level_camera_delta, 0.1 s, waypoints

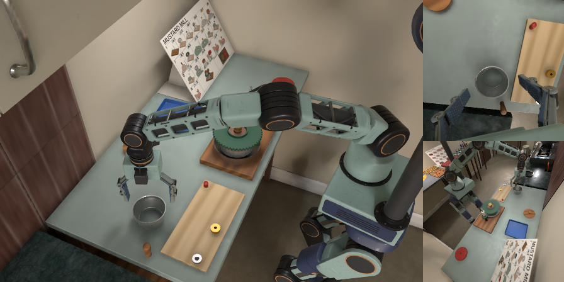R -182 963 702, 1 100 1, 100 -1 -4, 124. Base. Camera 1070, 0 72 70, 100 0 0

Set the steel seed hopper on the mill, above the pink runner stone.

R495509495500501501500 B500499500
